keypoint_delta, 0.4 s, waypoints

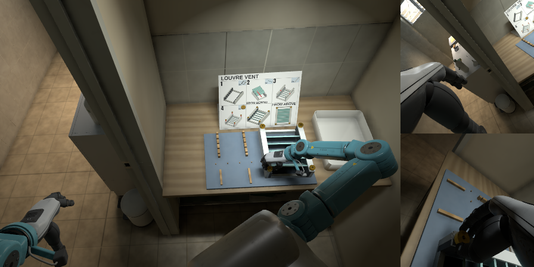R 278 1123 581, 0 100 -1, -94 0 34, 17, tips 13 30 124, 22 63 125, 4 61 125. L -333 616 177, 0 100 0, 18 0 -98, 96, tips 15 12 123, 21 -106 124, 4 -106 125. Base. Camera 1216, -3 82 57, 100 4 0

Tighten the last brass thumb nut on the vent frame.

R500500500471499495524499507t509535484i498477491m500487494 L500500500 B500500500
